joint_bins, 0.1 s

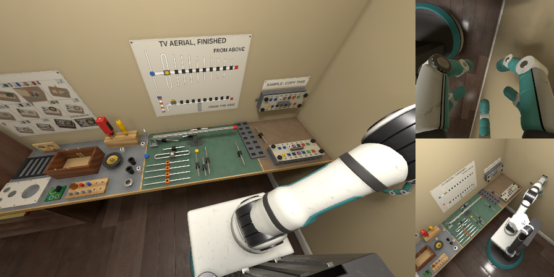R joints 86 25 91 0 65 50, 97 -564 197, 0 0 -100, -71 -70 0, 69, tips 0 -43 146, 41 -13 146, 25 34 146, -25 34 146, -40 -13 147. Torso joints 665. Base. Camera 15 166 758, 63 -14 -76, -23 -97 0

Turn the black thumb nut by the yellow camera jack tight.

done
